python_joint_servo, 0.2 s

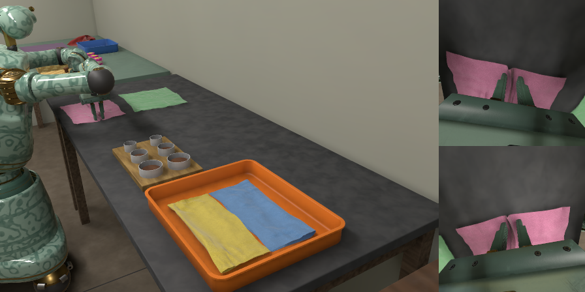R joints 116 40 -95 130 -121 105 -33, 434 -132 13, 0 -1 -100, -100 -1 0, 20. L joints 103 37 -81 128 -133 120 -40, 438 119 13, 0 0 -100, 100 0 0, 21. Torso joints 123. Base. Camera 84 -1830 606, 44 80 -41, 87 -50 -4
right.servo_j([2.027, 0.691, -1.657, 2.264, -2.108, 1.827, -0.583])
right.gripper.move(0.020)
left.servo_j([1.804, 0.639, -1.420, 2.230, -2.318, 2.091, -0.701])
left.gripper.move(0.021)
torso.move(0.123)
base.move(0.000, 0.000, 0.000)

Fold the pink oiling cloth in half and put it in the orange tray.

right.servo_j([2.020, 0.694, -1.663, 2.262, -2.117, 1.819, -0.584])
right.gripper.move(0.017)
left.servo_j([1.798, 0.637, -1.426, 2.224, -2.318, 2.089, -0.703])
left.gripper.move(0.019)
